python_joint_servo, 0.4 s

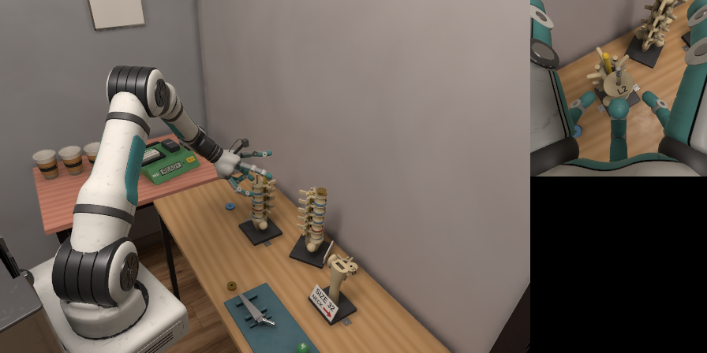R joints -37 45 91 -62 56 -90, 658 220 222, 52 -53 -67, -80 -1 -60, 103, tips 0 -113 134, 103 -33 136, 27 36 148, 12 -17 93, -42 -14 148. Torso joints 733. Base. Camera -75 -541 963, 60 57 -56, 70 -72 1
arm.servo_j([-0.644, 0.790, 1.597, -1.081, 0.982, -1.575])
arm.gripper.move(0.103)
arm.move_thumb(0.000, -0.113, 0.134)
arm.move_index(0.103, -0.033, 0.136)
arm.move_middle(0.027, 0.036, 0.148)
arm.move_ring(0.012, -0.017, 0.093)
arm.move_little(-0.042, -0.014, 0.148)
torso.move(0.733)
base.move(0.000, 0.000, 0.000)

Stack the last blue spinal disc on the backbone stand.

arm.servo_j([-0.745, 0.762, 1.637, -1.067, 0.955, -1.573])
arm.gripper.move(0.102)
arm.move_index(0.102, -0.033, 0.136)
arm.move_middle(0.026, 0.035, 0.147)
arm.move_little(-0.041, -0.014, 0.147)
